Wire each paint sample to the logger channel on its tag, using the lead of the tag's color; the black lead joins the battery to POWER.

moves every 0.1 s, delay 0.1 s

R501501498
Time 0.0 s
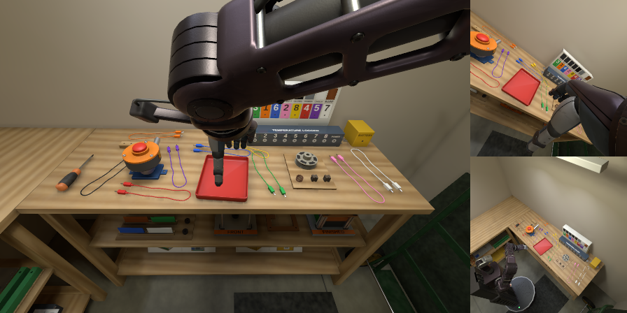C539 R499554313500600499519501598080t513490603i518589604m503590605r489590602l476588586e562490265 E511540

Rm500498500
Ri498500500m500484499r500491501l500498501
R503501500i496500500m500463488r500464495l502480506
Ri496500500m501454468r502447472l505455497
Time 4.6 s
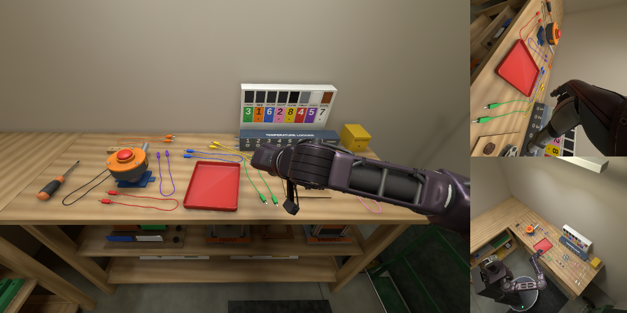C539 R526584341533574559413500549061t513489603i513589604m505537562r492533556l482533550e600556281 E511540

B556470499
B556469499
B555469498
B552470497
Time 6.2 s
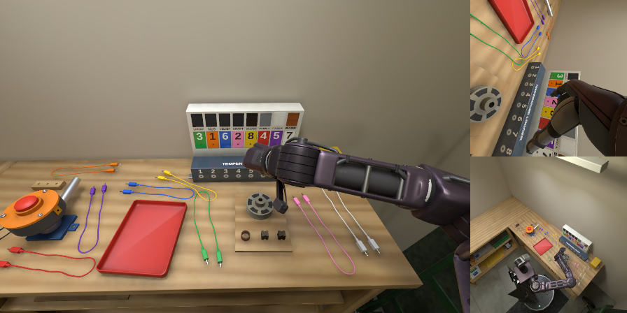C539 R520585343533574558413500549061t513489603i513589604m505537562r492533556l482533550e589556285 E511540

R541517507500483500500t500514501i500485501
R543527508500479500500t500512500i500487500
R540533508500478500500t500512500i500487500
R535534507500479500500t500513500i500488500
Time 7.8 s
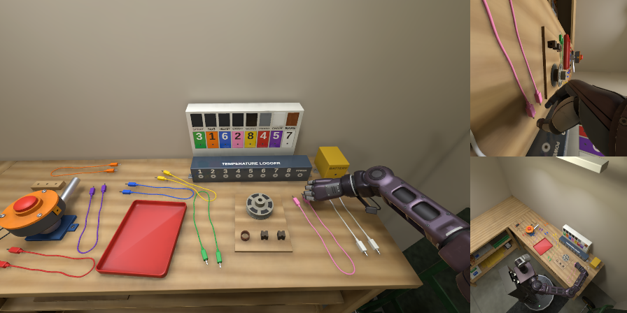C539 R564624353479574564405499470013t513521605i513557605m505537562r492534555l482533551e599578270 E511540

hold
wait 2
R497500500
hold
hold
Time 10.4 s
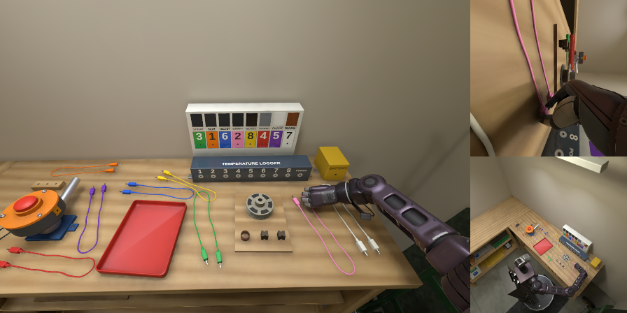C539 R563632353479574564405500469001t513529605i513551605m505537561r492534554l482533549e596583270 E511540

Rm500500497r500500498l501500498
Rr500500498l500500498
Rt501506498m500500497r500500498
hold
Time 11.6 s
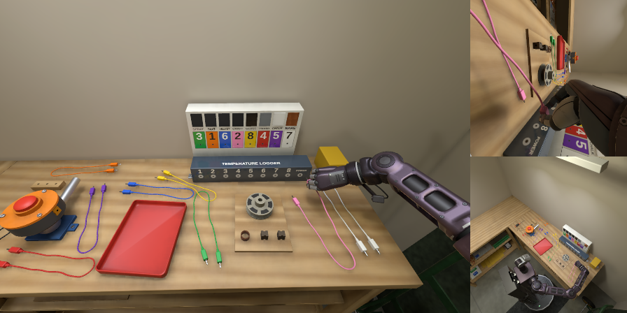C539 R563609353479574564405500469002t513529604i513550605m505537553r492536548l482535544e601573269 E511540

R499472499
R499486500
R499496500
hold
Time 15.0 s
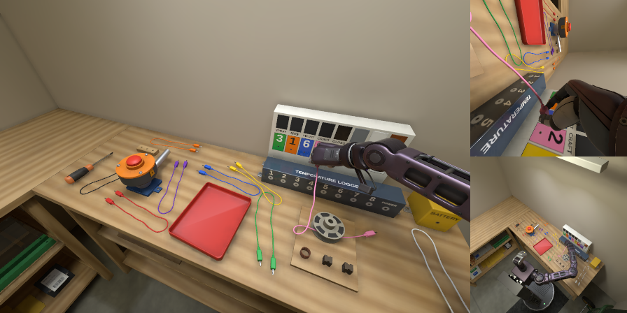C539 R567598363521574563405500531001t513529604i513550605m505537553r492536547l482535543e605559269 E511540

R504513511
R502507505
R499502501
hold
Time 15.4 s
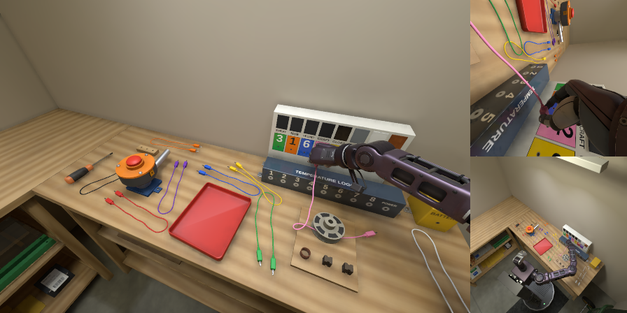C539 R569603368524575562407500536001t513530604i514550605m505537553r492536547l481535543e602561272 E511540

hold
hold
R501500500500502500500
R502499501500504500500
R502499503
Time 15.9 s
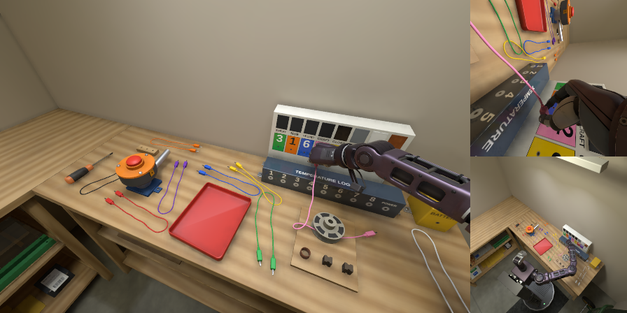C539 R569603368525575562407500538001t513530604i514550605m505537553r492536547l481535543e602561272 E511540

R501500505
R502501505
R501501505
R501500504
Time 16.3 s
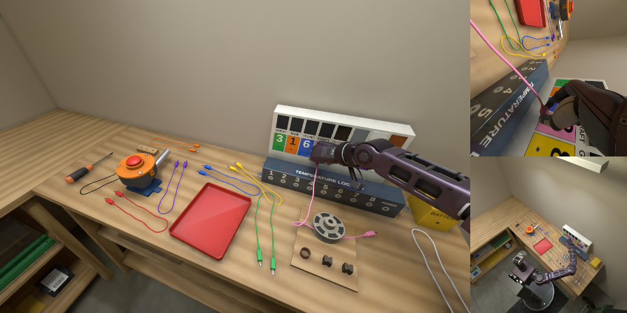C539 R571602370526575561408500539001t513530604i514550605m505537553r492536547l481535543e601561273 E511540

R500500504
R500500503
R500501503t502511497i501490497
Rt501513496i501488496
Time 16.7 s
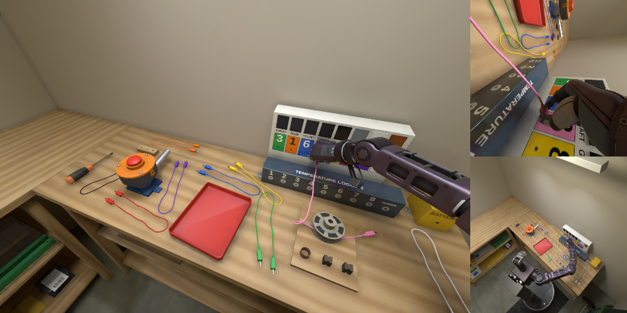C539 R571602372526575561408500539001t513530604i514550605m505537553r492536547l481535543e600561275 E511540

Rt501515495i502486495
Rt500516494i502484493
Rt500517493i502482492
Rt500518493i502481492
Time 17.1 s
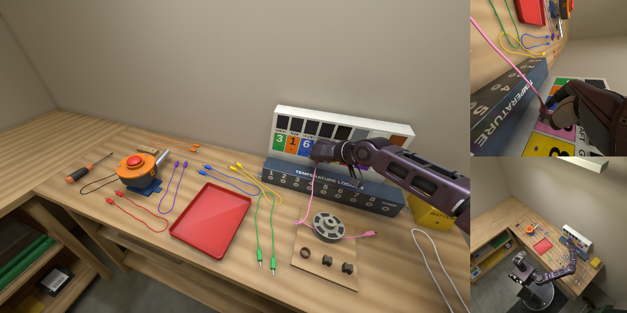C539 R571602372526575561408500539001t514530604i514550605m505537553r492536547l481535543e600561275 E511540

hold
Rm500501499
R502501502t502528486i505473486m500501500
R505500504t504535480i507467479
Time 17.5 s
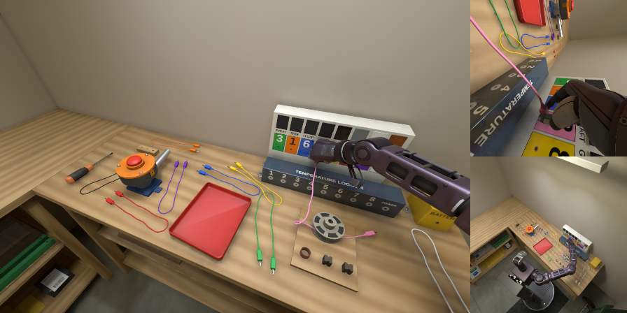C539 R571602372526575561408500539001t514530604i514550605m505538553r492536547l481535543e600561275 E511540

R506500506t504535479i507466478
R506500507
R505500506
R505501506
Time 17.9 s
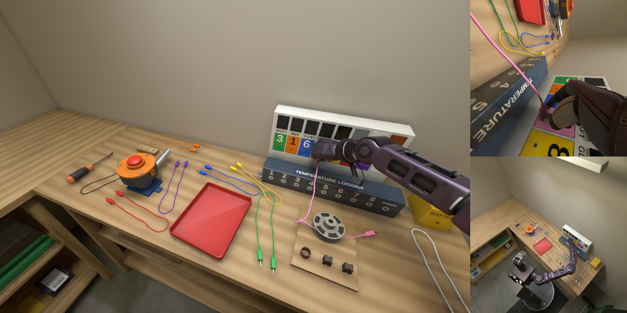C539 R572602373526575561408500539000t514532604i514550605m505538553r492536547l481535543e599562276 E511540

hold
R505501505
hold
hold
R505502508t503536477i508462474
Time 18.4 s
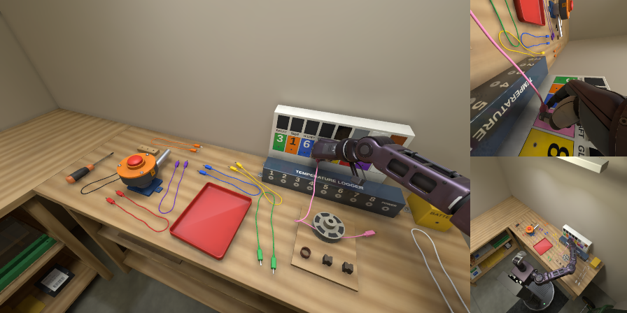C539 R572602374525575561408500538000t515532604i514551605m505538553r492536547l481535543e599562276 E511540

R506503510t503537476i508461473
R506503510i508461472
Rt504537475i508461473
hold
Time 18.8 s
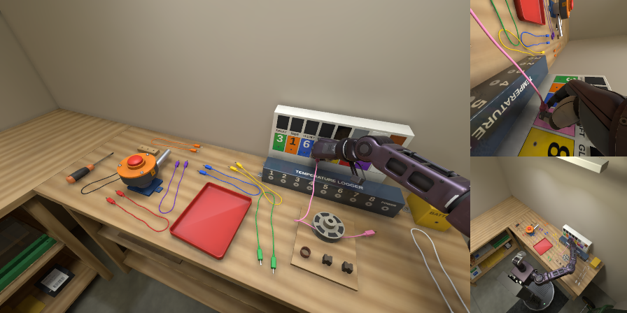C539 R573602375525575561408500538000t516533603i514552605m505538553r492536547l481535543e598563278 E511540

hold
hold
hold
hold
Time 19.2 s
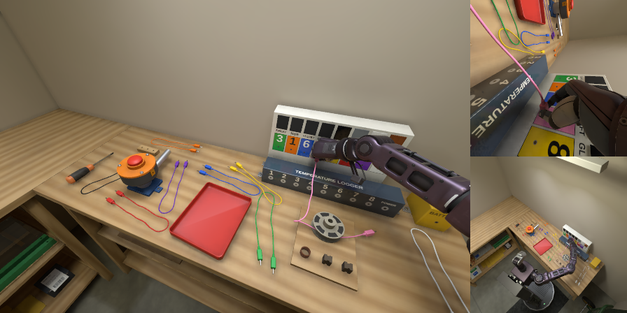C539 R573602375525575561408500538000t518535602i514554605m505538553r492536547l481535543e598563278 E511540

hold
hold
hold
hold
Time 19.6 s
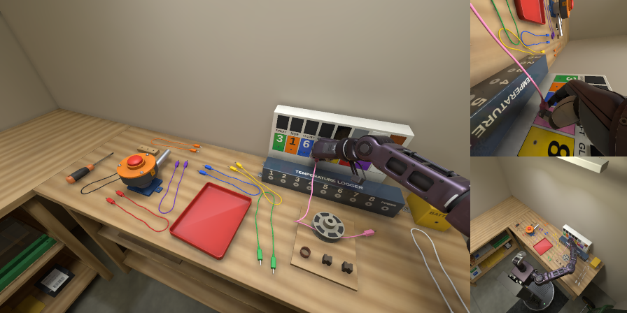C539 R573602375525575561408500538000t518535602i514554605m505538553r492536547l481535543e598563278 E511540

hold
hold
hold
hold
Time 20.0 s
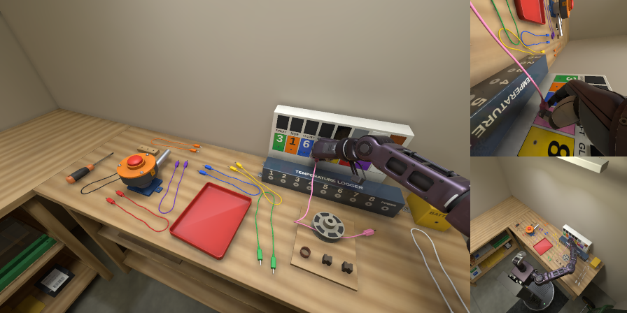C539 R573602375525575561408500538000t518535602i514554605m505538553r492536547l481535543e598563278 E511540

R502502504
R500501502
R500501501
R499501501
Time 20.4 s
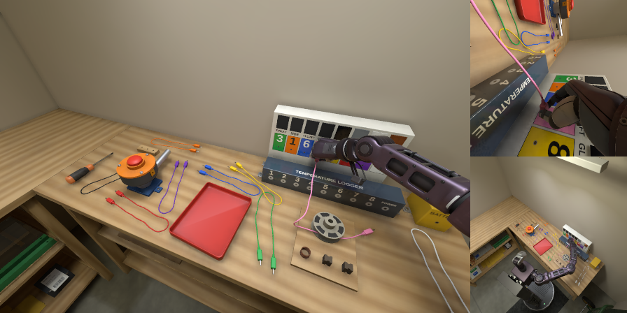C539 R573602374526575561408500539000t517535602i513554605m505538553r492536547l481535543e598562277 E511540

R499501501
hold
hold
R499500500t501519490i504476490
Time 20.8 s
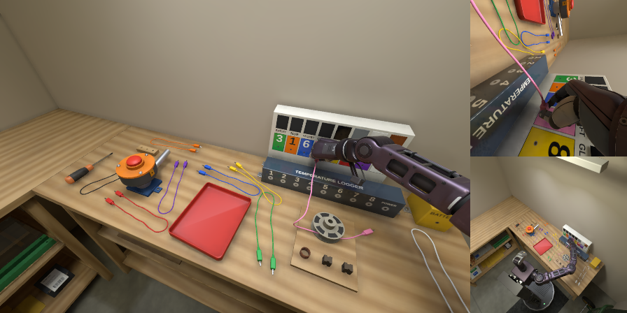C539 R572602374526575561408500539000t516535603i513554605m505538553r492536547l481535543e599562276 E511540

R499501499t501500500i500499500
Rt500498500i500502500
R499501498t500498500i500503500
R497501495
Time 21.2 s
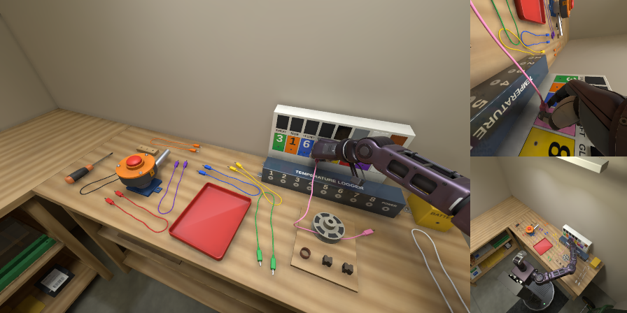C539 R572602373526574561408500539002t517532603i513556606m505538553r492536547l481535543e599562275 E511540

R494501491
R492501489
R492501489i500497500
R494502492t500501499
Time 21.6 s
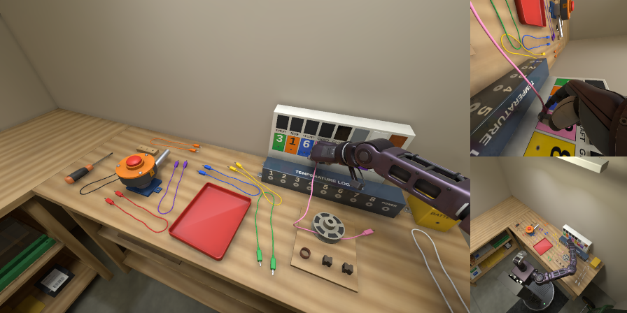C539 R570603370526574561408500539004t516531603i513557605m505538553r492536547l481535543e601561273 E511540

Rt500499500
Rt499496501i500499500m500500502r500500501l500500501
Rt498495501r500500502
Rt498495501m500498504r500498505l501499504
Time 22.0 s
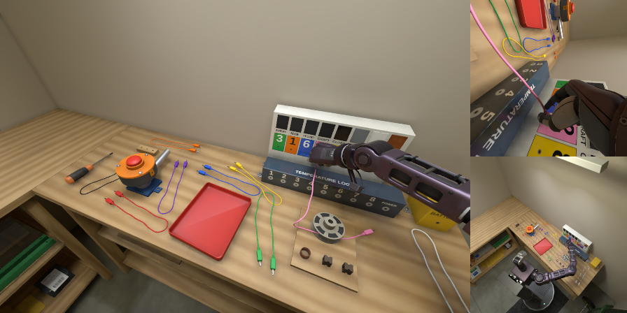C539 R570603369526575561408500539004t516529603i513554606m505538554r492536548l481535543e601561272 E511540

Rt497502501i500495500m500498508r500497507l501498507
R498500499t497502501m500499507r500498506
Rt498504501i500494500
Rt500505500i501494500
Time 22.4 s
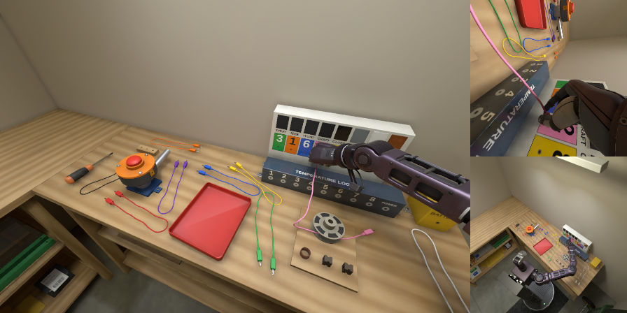C539 R569603369526575561408500539002t513529605i513550606m505536562r492534555l482533550e601561272 E511540

Rt500506500i501494500
Rt500503499i500497499
Rt501507497i501492497m500500499r500500499l500500499
Rt501511496i502489495m500500497r500500497l500500498
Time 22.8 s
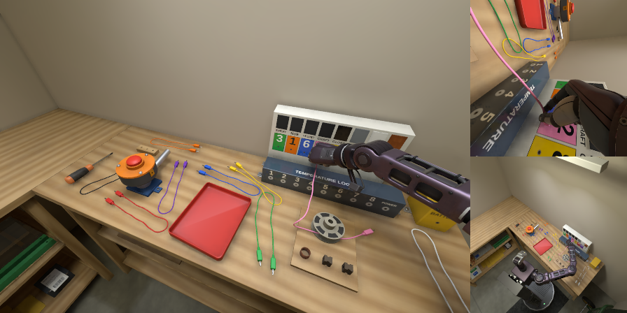C539 R569603369526575561408500539000t513531605i513546606m505536562r492534556l482533550e602561272 E511540

Rt501513496i502490496l501500498
Rm500500497r500500497l501500498
Rt501512497m500500497l501500498
Rr500500498l500500498
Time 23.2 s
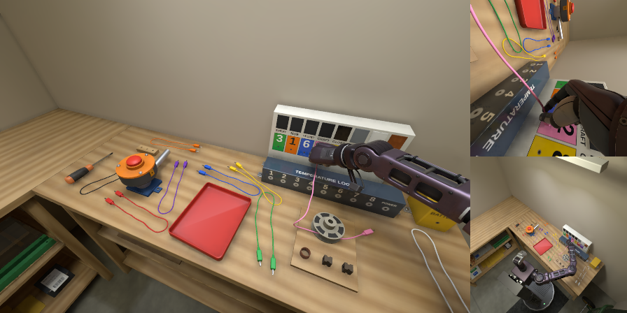C539 R569603369526575561408500539000t513532605i514546606m505537559r492534552l483533548e601561272 E511540

Rm500500497r500500498l500500498
hold
R501500502m500500498r500501498l500501498
R503500506
R505500508500500500500t500512496i501488496m500501498
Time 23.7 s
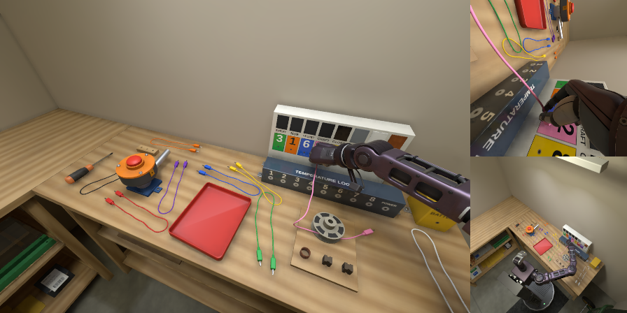C539 R570603369526575561408500539000t513532605i514546606m505537555r492534549l482533545e602561273 E511540

R506500510t500514495i501486495r499501499l500501499
R506501511t500516494i502485494
Rt501518493i503484493r500501499l500501499
Rt501520492i503482492r500501499
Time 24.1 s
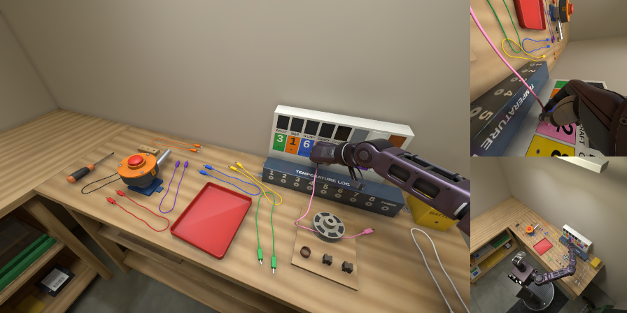C539 R571602371525575561408500539000t514532605i515545606m505538553r491535548l482535544e601562275 E511540

Rt500521491i502480491r500501499
Ri502480491m500500499
hold
hold
R503500504e501494500
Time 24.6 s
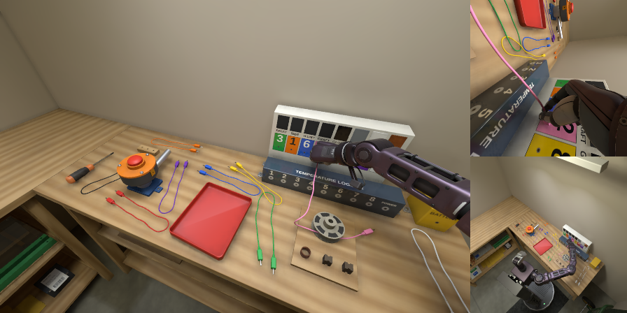C539 R571603371525575561408500539000t514533605i515546606m505538553r492536547l482535543e601562275 E511540

R501501502e502494498
R499501501e501495500
R499501500
hold
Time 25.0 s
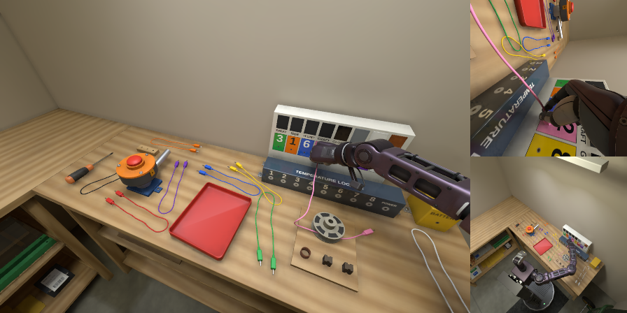C539 R570603370526575561408500539000t514533605i514546606m505538552r492536547l482535543e601561274 E511540

hold
hold
Rt502517493i503482492m500500501
Rt501505497i501494496m500499504r500499503l501499503
Rt500493499i499507499m500499506r500497505l501498504
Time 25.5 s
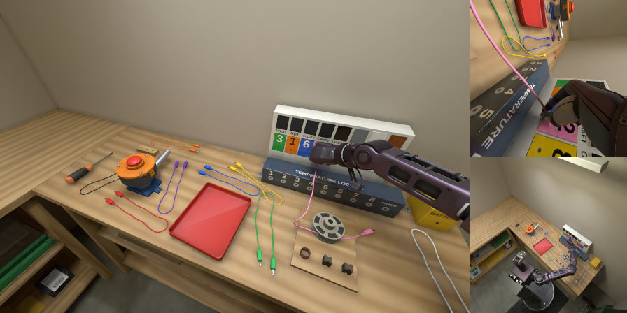C539 R570603370526575561408500539000t513534605i514546606m505538553r492536547l482535543e601561273 E511540

Rt500488500i499511500m500499508r500499504
Rt499488500i498512500r500500502
Rt500493500i499510500m500500504r500500502l500500501
Rt500498500i500503500l500500501
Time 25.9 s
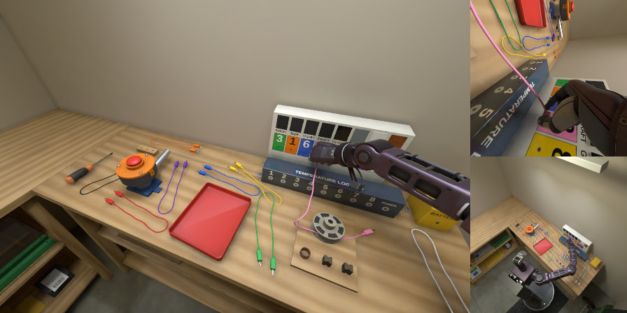C539 R570603370526575561408500539009t513524604i513555605m505536561r492534552l483533547e601561273 E511540

R498500499r500500502l500500501
Ri500498500r500500502l500500501
Rl500500501
R497495495l500500502
R495487488r500500501
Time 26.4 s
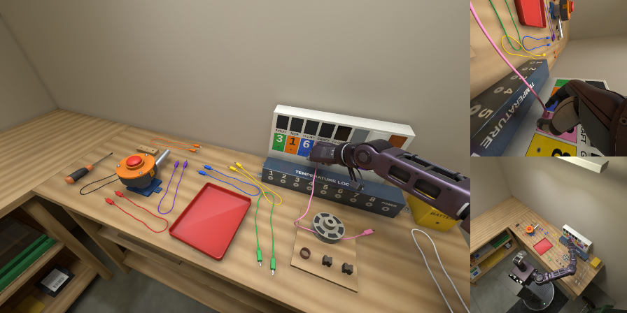C539 R570603370526575561408500539013t513521604i513558605m505536563r492534555l482533549e601561273 E511540

R498481478499503500500
R506481469498508501500
R516483464497512502500
R524487461496516502500
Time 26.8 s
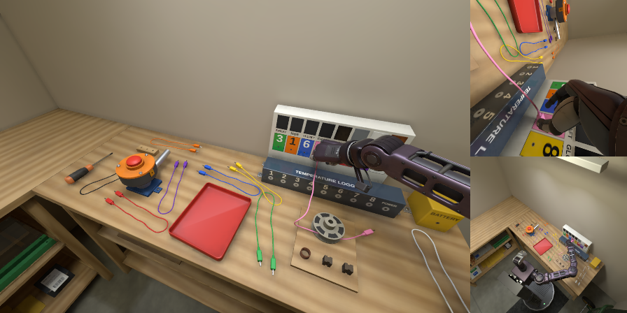C539 R571596362529576559410500544013t513521604i513557605m505536563r492534556l482533550e606556267 E511540

R529492461495519503500
R531497462495521504500
R531507464494522505500
R528519467495523505500
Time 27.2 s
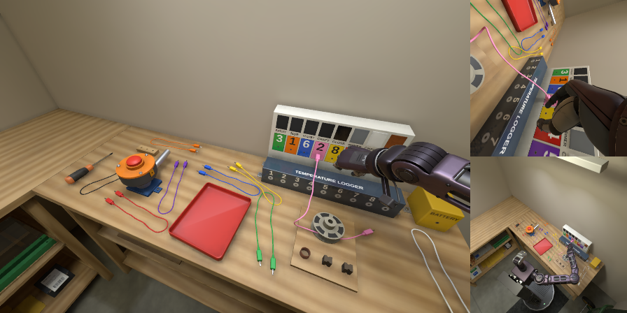C539 R583593346539580546424500565012t513521604i513557605m505536563r492534556l482533550e614554253 E511540

R523531471495522505500
R517540475496520504500
R513545478497517504500
R511547479498517504500e502510490
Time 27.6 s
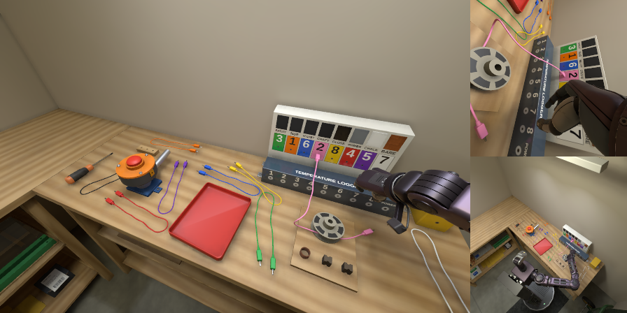C539 R593604333544586527448500585012t513521604i513557605m505536563r492534556l482533550e617558243 E511540

R510541482498515504500
R507532486498512503500
R505522491499508502500
R502511496
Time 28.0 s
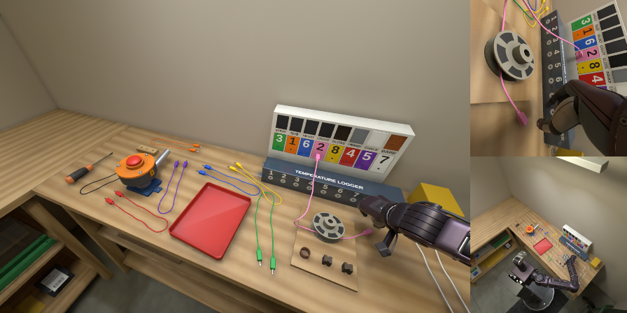C539 R598621325544589515467500594012t513521604i513557605m505536563r492534556l482533550e617562241 E511540

R500504498
hold
hold
hold
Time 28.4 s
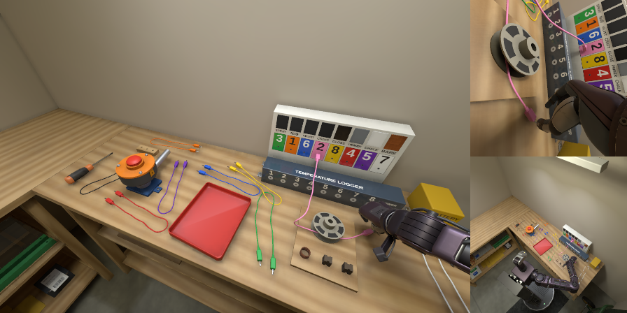C539 R599623324544589514470500595012t513521604i513557605m505536563r492534556l482533550e617563240 E511540

R499511499
R500521498
R500523498
R499518499
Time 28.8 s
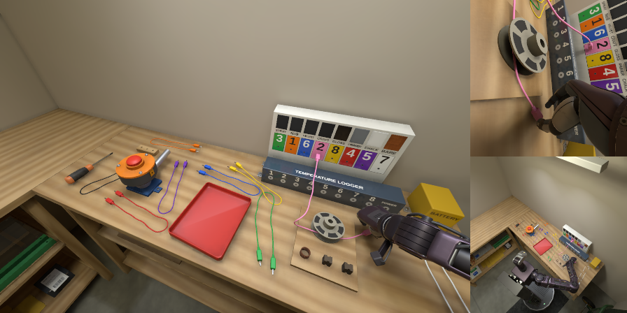C539 R599629323544589514470500595012t513521604i513557605m505536563r492534556l482533550e617565240 E511540

R499511499
hold
Rt500501500i500499500
Rt501508498i501492498m500500498r500500499l500500499
Rt501514496i502486496m500500497r500500497l500500498
